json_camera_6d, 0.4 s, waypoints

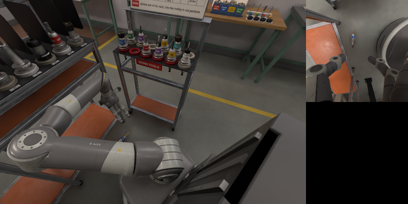R -278 55 876, 0 62 79, 76 51 -40, 61, tips 0 -43 176, 30 124 157, 0 41 178, -30 122 159. Base. Head -40 52. Camera 1331, 0 -62 -79
{"arm": {"position": [-0.278, 0.055, 0.876], "rotation": [0.653, -0.597, 0.466, 0.757, 0.514, -0.403], "gripper": 0.061, "thumb": [0.000, -0.043, 0.176], "index": [0.030, 0.124, 0.157], "middle": [0.000, 0.041, 0.178], "ring": [-0.030, 0.122, 0.159]}, "base": [0.000, 0.000, 0.000], "head": [-0.699, 0.908]}

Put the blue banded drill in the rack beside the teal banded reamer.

{"arm": {"position": [-0.277, 0.114, 0.951], "rotation": [0.653, -0.597, 0.466, 0.757, 0.514, -0.403], "gripper": 0.062, "thumb": [0.000, -0.044, 0.176], "index": [0.030, 0.124, 0.157], "middle": [0.000, 0.042, 0.178], "ring": [-0.030, 0.126, 0.156]}, "base": [0.000, 0.000, 0.000], "head": [-0.700, 0.908]}
